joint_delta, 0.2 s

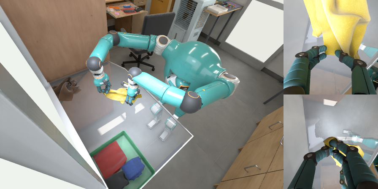R joints 101 71 -63 88 101 -101 -142, 531 -272 887, -17 4 -98, -98 -7 17, 0, tips 0 0 143, 12 4 146, -12 -6 144. L joints 127 22 -85 84 -79 81 -77, 439 -122 860, -1 0 -100, -96 -26 1, 20, tips 0 19 145, 12 -18 146, -12 -18 146. Torso joints 377. Base. Camera 814 227 1574, -50 -38 -78, -71 69 12

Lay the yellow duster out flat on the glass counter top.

Rt500519488i500482491m500490494 L500499500500500500505501t500501500i500499500
